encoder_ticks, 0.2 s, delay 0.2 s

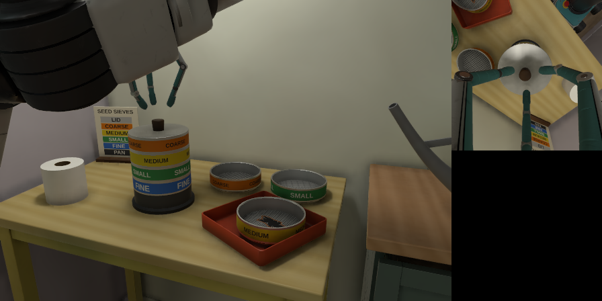R joints 124 38 -100 103 -69 92 145, 478 -86 251, 0 0 -100, -15 99 0, 50, tips 0 -32 199, 28 16 200, -27 15 199. Torso joints 253. Base. Camera -246 -472 385, 91 28 -30, 29 -96 -1
3454,2484,912,3223,1267,3097,3698,50,0,-32,199,28,16,200,-27,15,199,253,0,0,2048

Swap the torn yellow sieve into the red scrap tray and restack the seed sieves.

3472,2492,919,3232,1285,3111,3703,103,0,-59,199,52,30,200,-51,29,200,254,0,0,2048
